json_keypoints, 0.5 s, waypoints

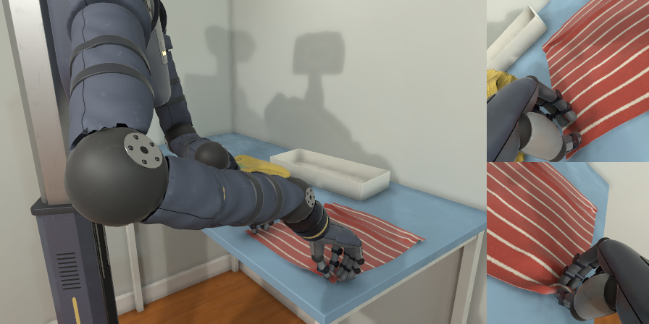R 422 -253 14, 6 3 -100, 89 44 6, 4, tips 16 40 122, 21 57 125, 4 61 125, -12 56 122, -28 58 109. L 322 -59 22, 5 3 -100, -90 -44 -6, 14, tips 15 -32 124, 21 -61 125, 4 -62 125, -13 -59 121, -28 -61 109. Base. Camera 173 -854 442, 13 94 -30, 99 -15 -2
{"right": {"points": [415.0, -256.0, 133.5, 411.5, -258.1, 12.9, 432.8, -247.5, 14.5], "thumb": [15.7, 40.4, 122.4], "index": [20.7, 57.4, 124.9], "middle": [4.3, 61.0, 124.7], "ring": [-12.2, 55.7, 121.8], "little": [-28.1, 58.0, 109.3]}, "left": {"points": [316.0, -62.4, 141.4, 306.7, -66.9, 20.6, 337.3, -51.9, 22.6], "thumb": [14.9, -32.4, 124.4], "index": [20.6, -61.3, 125.1], "middle": [4.0, -61.9, 124.9], "ring": [-12.5, -59.0, 121.4], "little": [-27.8, -60.9, 109.3]}, "base": [0.0, 0.0, 0.000]}

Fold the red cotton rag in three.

{"right": {"points": [413.7, -256.5, 128.2, 406.9, -260.5, 7.6, 433.4, -247.3, 9.3], "thumb": [14.8, 35.3, 124.0], "index": [20.8, 59.1, 125.2], "middle": [4.3, 61.1, 125.3], "ring": [-12.2, 55.6, 121.8], "little": [-27.0, 57.0, 109.3]}, "left": {"points": [308.1, -63.2, 141.4, 290.5, -71.7, 20.2, 337.1, -48.7, 23.0], "thumb": [14.9, -23.0, 124.2], "index": [20.6, -70.7, 125.0], "middle": [3.9, -70.9, 124.9], "ring": [-12.6, -71.4, 121.4], "little": [-27.9, -73.0, 109.4]}}
